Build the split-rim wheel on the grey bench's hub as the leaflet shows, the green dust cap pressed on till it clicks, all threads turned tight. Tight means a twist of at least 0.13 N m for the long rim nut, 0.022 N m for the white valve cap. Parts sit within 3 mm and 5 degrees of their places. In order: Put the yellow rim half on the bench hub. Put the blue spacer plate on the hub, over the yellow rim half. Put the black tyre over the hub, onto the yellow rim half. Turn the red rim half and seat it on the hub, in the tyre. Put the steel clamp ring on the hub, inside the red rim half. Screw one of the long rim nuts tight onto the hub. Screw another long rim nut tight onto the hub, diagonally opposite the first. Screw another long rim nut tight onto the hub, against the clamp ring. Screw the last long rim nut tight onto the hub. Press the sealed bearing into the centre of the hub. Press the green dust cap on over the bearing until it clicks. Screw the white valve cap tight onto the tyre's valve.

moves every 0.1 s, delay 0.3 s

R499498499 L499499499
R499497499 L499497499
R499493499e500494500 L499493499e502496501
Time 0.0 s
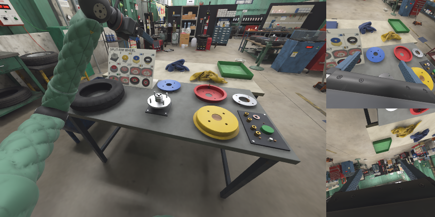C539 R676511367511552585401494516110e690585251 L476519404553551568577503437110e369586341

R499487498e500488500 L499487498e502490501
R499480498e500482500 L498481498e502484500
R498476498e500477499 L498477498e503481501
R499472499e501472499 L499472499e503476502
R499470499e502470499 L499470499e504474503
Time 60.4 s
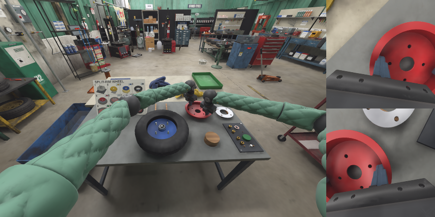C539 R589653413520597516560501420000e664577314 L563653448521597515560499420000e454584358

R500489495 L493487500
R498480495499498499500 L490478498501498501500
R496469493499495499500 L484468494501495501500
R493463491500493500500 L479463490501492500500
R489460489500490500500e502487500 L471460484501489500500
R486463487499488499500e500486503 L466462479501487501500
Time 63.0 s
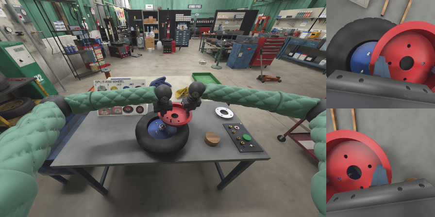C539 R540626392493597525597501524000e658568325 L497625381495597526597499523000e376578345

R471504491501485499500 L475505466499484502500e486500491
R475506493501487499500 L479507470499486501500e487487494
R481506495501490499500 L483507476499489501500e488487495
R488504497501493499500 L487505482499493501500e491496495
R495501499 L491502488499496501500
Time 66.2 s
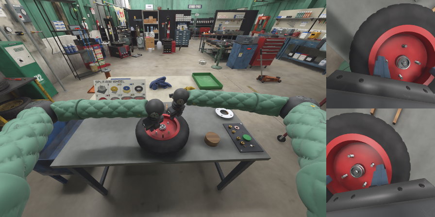C539 R516631384484597521580500560000e645573337 L482631359485597520580500560000e365579338

R546493522501514499540 L472492499497508495540
R548497523501515499540 L471494500497508495540
R548499523501515499531 L471495499497509495540
R549501523502515499500 L470495500497509495540
R548502523502515498500 L471495499498509495533
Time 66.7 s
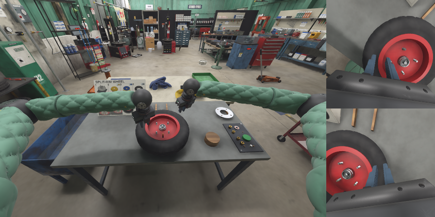C539 R534622393490597524590498543027e655566329 L471621359493598518586497551038e351573329

R548504523503515499500 L471496499498509495500e471497468
R547505523503515499500 L471496499498509494500e474495468
R548508522503514499500 L471496500498509494500
R547509522503514499500 L471496500499509494500
R548511522504515500500e507503490 L471497499499508495500
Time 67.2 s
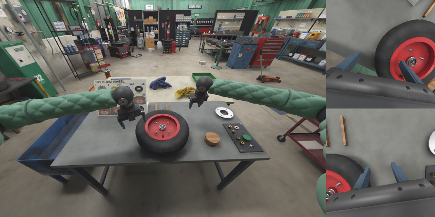C539 R559623406499596528598496518058e664566319 L457619359505599513593491536110e335572312

R546511522504514500500e506501492 L472497499499508495500
R548512523504514500500 L472497500499509494500
R546511521504514500500 L472497499499509494500
R545511521504514500500 L473497499499508494500
R543512520504513500500 L475497499499507495500
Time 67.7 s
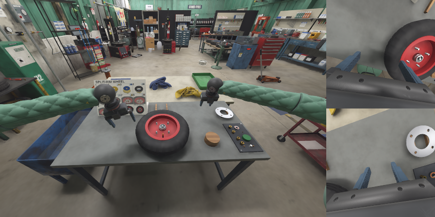C539 R584629418507594533600495492058e670567311 L442618360516598509596482522110e322569295

R540513518504512500500 L476498500500507495500
R539514517504511500500 L477498500500507495500
R536513517504510500500 L478498499500507495500e493494483
R534513516504510500500 L480498499500506496500e494494486
R527510513504508500500 L483498499500505497500e495498488
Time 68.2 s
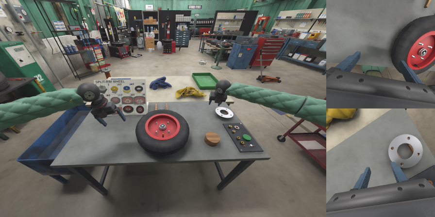C539 R606635428515592536595497469058e673569307 L429617360527596505596473508110e315568280

R520506509503506500500 L488499499500504498500
R510502504 L493498499
hold
R500499499500501500500
hold
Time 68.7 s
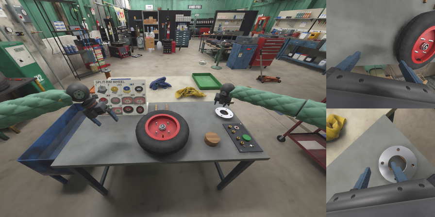C539 R622642436520590539589500455058e673571306 L420617360534594502594466499110e311566270

R500498499500500500500 L500499499
hold
hold
L501499499
R501498499 L501500499
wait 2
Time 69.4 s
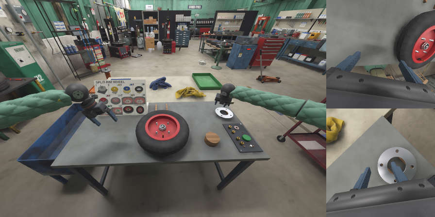C539 R623643436520590539588500453058e673572306 L419617360534594501594466498110e311566270

hold
R499505498
R499512498
R499519497
R499521498
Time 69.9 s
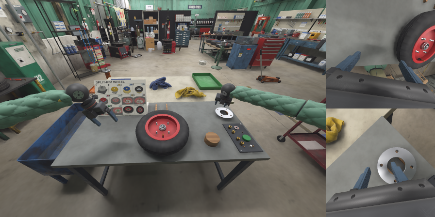C539 R623643436520590539588500453058e673571306 L420618360534594501594466498110e311567270

R499521498
R500518498
R500512498
R500508499500500500460
R500504499500500500460
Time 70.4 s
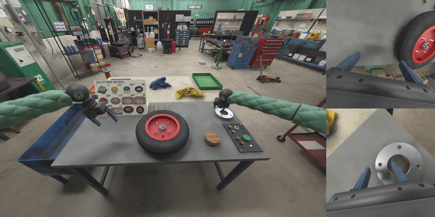C539 R623653436520590539589500454058e673575307 L420618360534594501594466498110e311566270

R500501499500501500460
R500499499500501500462
hold
hold
hold
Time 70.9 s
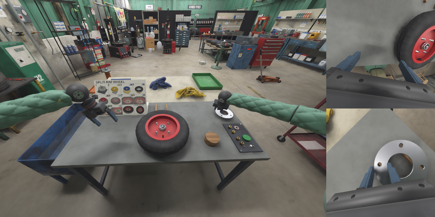C539 R623657436521590539588500453037e672577307 L420618360534594501594466498110e311566270

hold
R500494499
R498487498
R493476496
R485469492
R475464488
R466465485
R459469482500499500500
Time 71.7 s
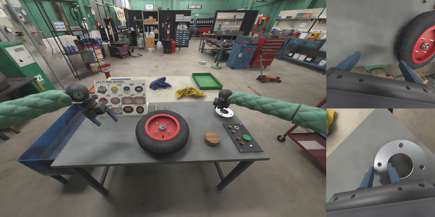C539 R621652435520590538588500453037e672575306 L419618360534594501594466498110e311566270

R456473481e491495515
R454475480e490496516
R453478480e487498519
R453481480e485498521
R452484479
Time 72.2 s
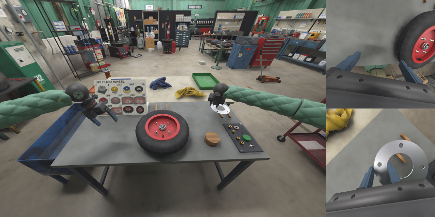C539 R602636427520590539588501453037e672571308 L419617360534594501594466498110e311566270

R451486478
R451486479
R452488479
R450490478
R451494478
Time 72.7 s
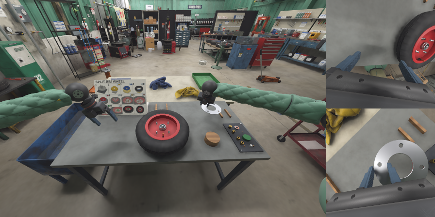C539 R578628416520590539588501453037e667569316 L420617360534594501594466498110e311566270

R450496477
R450497477
R451497478
R451497478
R451498478
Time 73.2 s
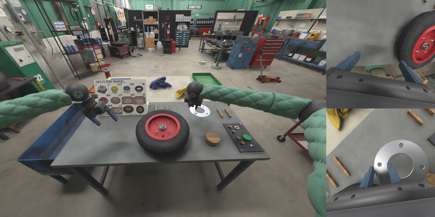C539 R553625406520590539588501453037e657571327 L420617360534594501594466498110e311566270

R450498477500499499500e462505529
R452497478e460504528
R451497478e459506527
R451498477e456508526
R452498477e454505525
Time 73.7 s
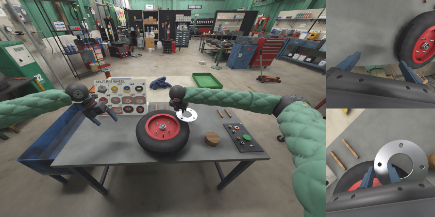C539 R527625395520590539589501454037e641575341 L420617360534594501594466498110e312566270

R454499478e456490525
R459502481e459489522
R464505484e462494518
R472510486e467496514
R478512489e472490512
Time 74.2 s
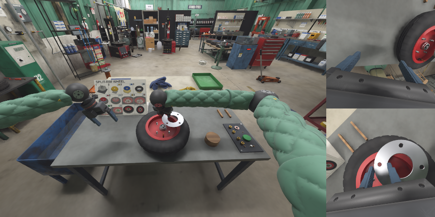C539 R503626384520590539589501454037e620576353 L420617360534594501594466498110e312566270

R484511491e477493509
R488507493
R494503495
hold
hold
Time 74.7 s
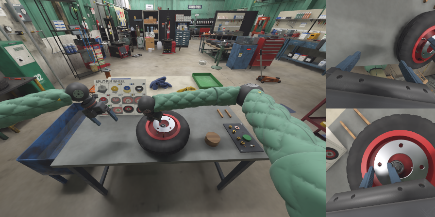C539 R490632379520590539589500454037e606570360 L420617360534594501594466498110e312566270

hold
R501498499
hold
R502499499
hold
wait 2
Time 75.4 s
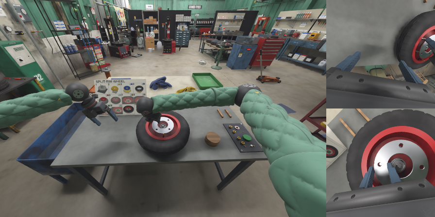C539 R489632378520590539589501454037e604571361 L420617360534594501594466498110e312566270

hold
R501498499
R501499499500499499500
R501501499
R501505499
R501509499
R501512499
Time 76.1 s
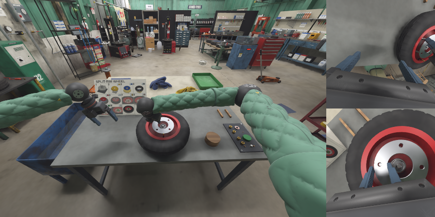C539 R489633378520590539589500455037e604571361 L420617360534594501594466498110e312566270

R501511499
R501510499
R501507499
R501503499
hold
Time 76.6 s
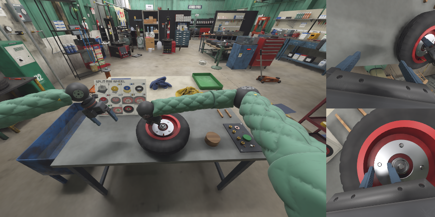C539 R489639378520590539589500455037e603574360 L420617360534594501594466498110e312566270

hold
R501499499500500500510
R501499499500500500507
hold
hold
hold
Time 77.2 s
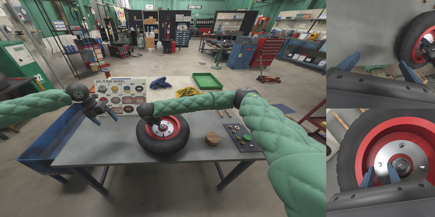C539 R489641379520590539589500455037e604576360 L420617360534594501594466498110e312566270

R503497498
R503494498
R503488498
R503480497499500500500
R503474496494500502500
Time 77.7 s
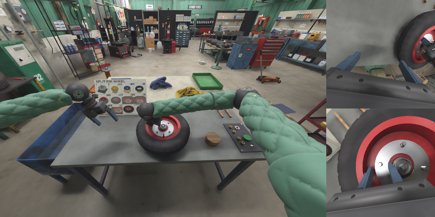C539 R489641379519590540589501455043e604576360 L421617360534594501594466499110e313566270

R505471494488500505500
R509473494483501510500
R515476495479502513500
R526481495483502513500
R536486496490503512486
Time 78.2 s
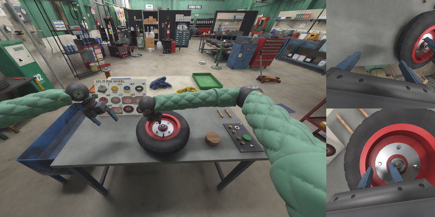C539 R490632378515593533589501455044e607572359 L421617360534594502594466498110e312566270

R547491496499504509500
R554494498506505505500
R556497499509506502500
R556498499509506501500
R558499500508506501500
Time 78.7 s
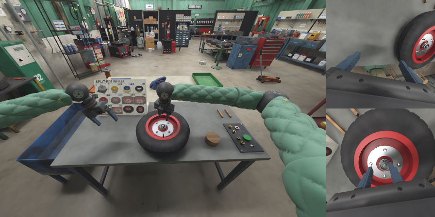C539 R504624376496599511586509450041e630574348 L420617360534594501594466498110e312566270

R558500499507506501500
R558501499506506500500
R557502498506506499500e538493458
R558503498504506498500
R557503498502506499500
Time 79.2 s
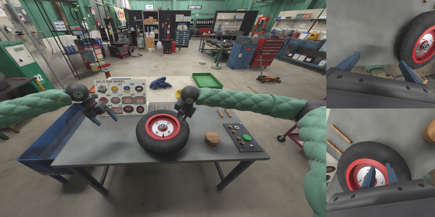C539 R533623376495596526580519443030e657573327 L420617360534594501594466498110e312566270

R559505497501506498500
R559505497501506498500
R558505497500506498500
R558505497498506498500
R557504496496506499500e519488462
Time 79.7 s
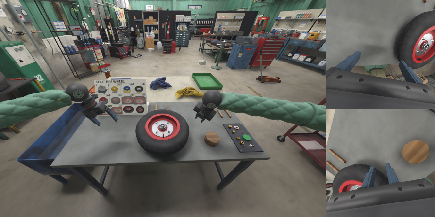C539 R561626375500595532574521437030e676570304 L420617361534594501594466498110e311566271

R557502496495506500500
R557500495493506501500
R555500494491505501500
R555500495491505501500
R555501495491506501500
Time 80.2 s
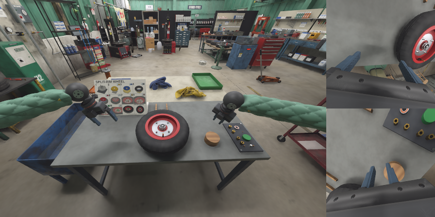C539 R591628374505596528568517428030e687564281 L420617361534594501594466498110e311566271

R551503495491506502500
R546506495491505503500
R542508495492504503500
R537509495493504502500
R528507496495503502500
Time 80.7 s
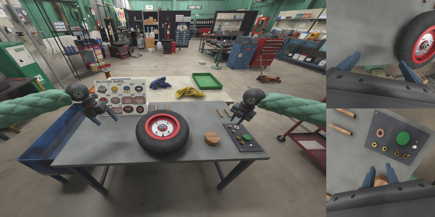C539 R618629372504599512560507420030e692560265 L419617361534594501594466498110e311566271

R520505497496502502500
R511502498
R503499499
hold
hold
